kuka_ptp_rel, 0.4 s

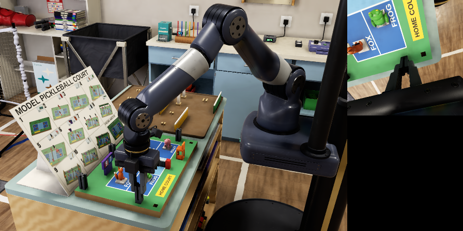R joints -52 59 61 0 60 144, 415 452 74, 0 0 -100, -100 4 0, 17. Torso joints 441. Base. Camera 120 1118 656, 25 -86 -44, -96 -29 1

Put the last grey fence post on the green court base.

PTP_REL {A1 0.06, A2 0.98, A3 0.37, A4 -0.01, A5 -1.54, A6 -0.06}
GRIP(0.0)
